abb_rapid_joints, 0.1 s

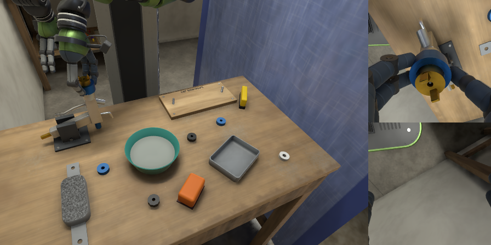R joints 0 -42 122 0 -110 0, 156 -221 106, 18 0 -98, 98 0 18, 126, tips 0 -75 146, 12 74 147, -12 74 147. L joints -46 -4 107 -25 -72 -140, 394 -45 178, -1 0 -100, 99 -12 -1, 35, tips 0 28 145, 12 -24 146, -12 -23 146. Torso joints 816. Camera 923 180 563, -71 6 -70, 3 100 6
T_ROB_R: MoveAbsJ [-0.3,-42.4,122.4,0.1,-109.7,0.4], vmax, fine, tool0;
T_ROB_R: g_MoveTo 126.1;
T_ROB_R: Set_thumb [0.0,-74.9,145.6];
T_ROB_R: Set_index [11.5,73.7,146.7];
T_ROB_R: Set_middle [-11.5,73.7,146.7];
T_ROB_L: MoveAbsJ [-46.2,-3.9,107.1,-24.7,-72.2,-139.8], vmax, fine, tool0;
T_ROB_L: g_MoveTo 34.5;
T_ROB_L: Set_thumb [0.0,28.2,144.6];
T_ROB_L: Set_index [11.5,-23.6,146.3];
T_ROB_L: Set_middle [-11.5,-23.3,146.1];
Set_torso [816.0];

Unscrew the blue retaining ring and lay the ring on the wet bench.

T_ROB_R: Set_index [11.5,73.6,146.8];
T_ROB_R: Set_middle [-11.5,73.6,146.7];
T_ROB_L: MoveAbsJ [-49.8,1.3,101.5,-38.4,-90.7,-109.6], vmax, fine, tool0;
T_ROB_L: g_MoveTo 19.8;
T_ROB_L: Set_thumb [0.0,2.2,134.6];
T_ROB_L: Set_index [11.5,-2.6,139.3];
T_ROB_L: Set_middle [-11.5,-3.3,139.1];
